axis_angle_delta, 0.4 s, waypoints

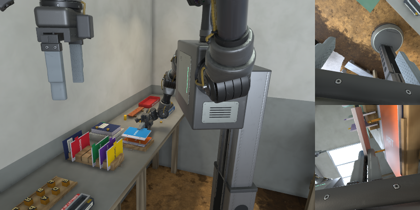R 298 -448 77, 42 90 -13, -5 -12 -99, 4. L 426 444 573, 0 0 -100, 0 -100 0, 110. Base. Camera 307 857 668, -8 -95 -31, -100 8 2

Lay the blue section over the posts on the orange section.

right position: 0.0 0.0 -0.6; rotation: -0.60 -0.04 0.80 0.9; gripper: 0.0
left position: 0.1 0.0 0.1
base: 0.0 0.0 0.0
